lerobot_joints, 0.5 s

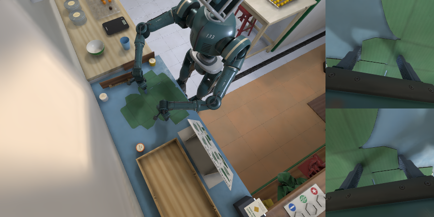R joints 74 26 -99 71 84 -68 48, 524 -139 15, -2 6 -100, -3 -100 -6, 86. L joints 61 25 -75 69 68 -80 39, 535 143 15, -1 -6 -100, -4 -100 6, 85. Torso joints 486. Base. Camera 777 457 1129, -23 -30 -93, -79 62 0
{"right_j1.pos": 73.7, "right_j2.pos": 26.0, "right_j3.pos": -99.0, "right_j4.pos": 71.0, "right_j5.pos": 84.1, "right_j6.pos": -68.3, "right_j7.pos": 48.3, "right_grip.pos": 78, "left_j1.pos": 60.7, "left_j2.pos": 24.8, "left_j3.pos": -75.4, "left_j4.pos": 68.6, "left_j5.pos": 67.7, "left_j6.pos": -79.7, "left_j7.pos": 39.3, "left_grip.pos": 78, "t1.pos": 486.5, "forward.pos": 0.0, "left.pos": 0.0, "turn_left.pos": 0.0}

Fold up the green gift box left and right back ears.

{"right_j1.pos": 76.0, "right_j2.pos": 25.8, "right_j3.pos": -99.9, "right_j4.pos": 72.6, "right_j5.pos": 85.5, "right_j6.pos": -69.2, "right_j7.pos": 50.2, "right_grip.pos": 78, "left_j1.pos": 61.9, "left_j2.pos": 24.7, "left_j3.pos": -74.8, "left_j4.pos": 70.2, "left_j5.pos": 68.2, "left_j6.pos": -81.6, "left_j7.pos": 40.6, "left_grip.pos": 78, "t1.pos": 486.8, "forward.pos": -0.1, "left.pos": 0.1, "turn_left.pos": 0.0}
